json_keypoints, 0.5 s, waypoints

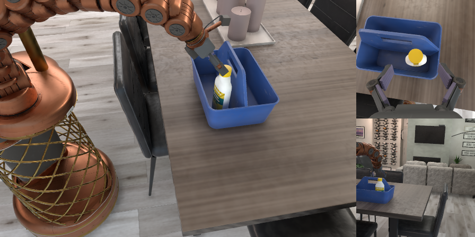R 648 425 244, 35 49 -80, 82 -58 0, 96. Camera 954 -223 753, -39 55 -74, 81 58 0
{"arm": {"points": [606.9, 367.1, 340.1, 601.3, 458.8, 243.6, 695.6, 391.9, 243.8]}}

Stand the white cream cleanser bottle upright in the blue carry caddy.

{"arm": {"points": [598.5, 355.6, 365.1, 591.7, 446.5, 268.1, 686.1, 379.9, 267.8]}}
